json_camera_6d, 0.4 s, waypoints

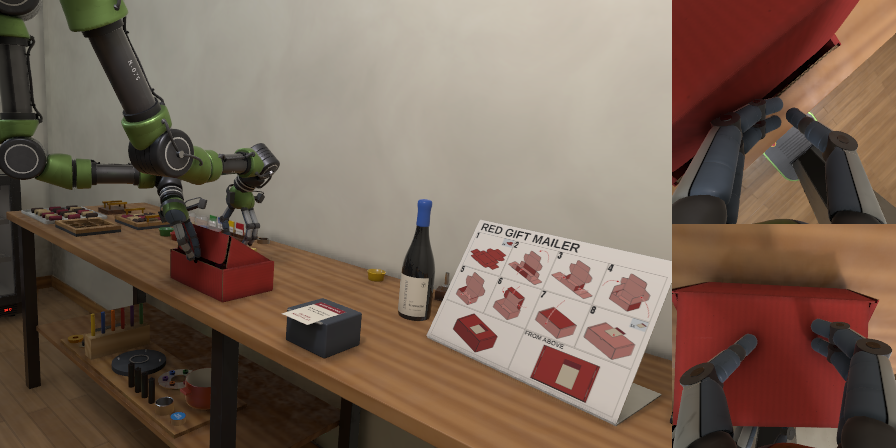R -278 40 1470, -10 98 15, 81 16 -56, 60, tips 0 -39 145, 12 38 146, -12 38 146. L -379 78 1369, 34 94 5, 4 4 -100, 4, tips 0 11 146, 12 -10 147, -12 -10 147. Base. Camera 463, 7 -98 -19
{"right": {"position": [-0.278, 0.040, 1.470], "rotation": [0.573, -0.069, 0.816, 0.814, 0.164, -0.558], "gripper": 0.060, "thumb": [0.000, -0.039, 0.145], "index": [0.012, 0.038, 0.146], "middle": [-0.012, 0.038, 0.146]}, "left": {"position": [-0.379, 0.078, 1.369], "rotation": [0.938, -0.346, 0.021, 0.037, 0.040, -0.999], "gripper": 0.004, "thumb": [0.000, 0.011, 0.146], "index": [0.012, -0.010, 0.147], "middle": [-0.012, -0.010, 0.147]}, "base": [0.000, 0.000, 0.000]}

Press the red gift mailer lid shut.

{"right": {"position": [-0.285, 0.056, 1.465], "rotation": [0.582, -0.060, 0.811, 0.807, 0.166, -0.567], "gripper": 0.061, "thumb": [0.000, -0.040, 0.146], "index": [0.012, 0.038, 0.146], "middle": [-0.012, 0.038, 0.146]}, "left": {"position": [-0.391, 0.077, 1.357], "rotation": [0.934, -0.357, 0.011, 0.032, 0.054, -0.998], "gripper": 0.006, "thumb": [0.000, 0.011, 0.146], "index": [0.012, -0.011, 0.147], "middle": [-0.012, -0.010, 0.147]}, "base": [0.000, 0.000, 0.000]}
